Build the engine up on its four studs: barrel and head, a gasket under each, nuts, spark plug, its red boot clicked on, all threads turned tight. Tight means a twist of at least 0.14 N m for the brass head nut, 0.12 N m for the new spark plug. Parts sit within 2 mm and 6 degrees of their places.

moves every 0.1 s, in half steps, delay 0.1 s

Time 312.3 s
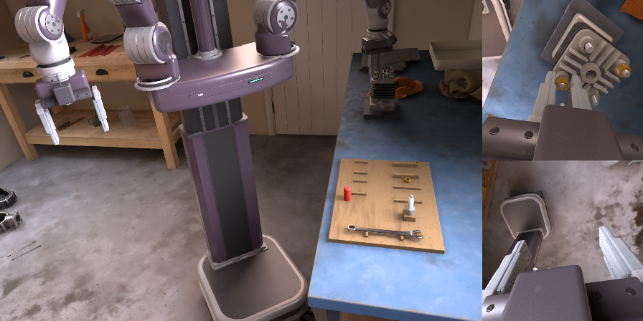C531 R401586444500600501407501462094e418485494 L606633605500600500598500520020e573518587

L497498499500380500500
L498498501500382500500
L498498501502398499480
L500498500502478499500
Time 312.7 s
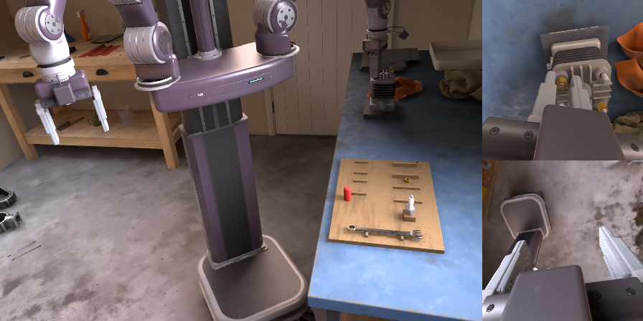C531 R401586444500600501407501462094e418485494 L606633605500600500549500587020e572518587

L502498499500564500500
L500498500500610500500
L500498500500620500500
L500498500500622500500
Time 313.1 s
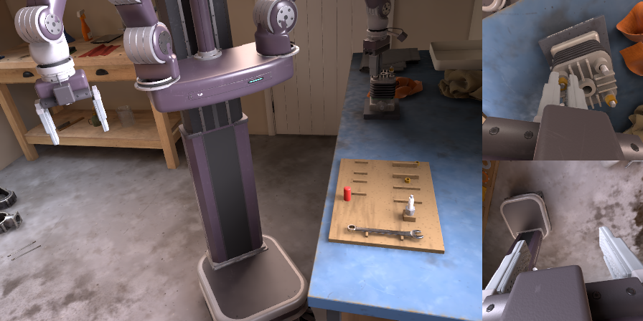C531 R401586444500600501407501462094e418485494 L606633605500600500581500558012e572518586

L499498498500620500500
L499498498500620500500
L497498499500620500500
L497498499500620500500
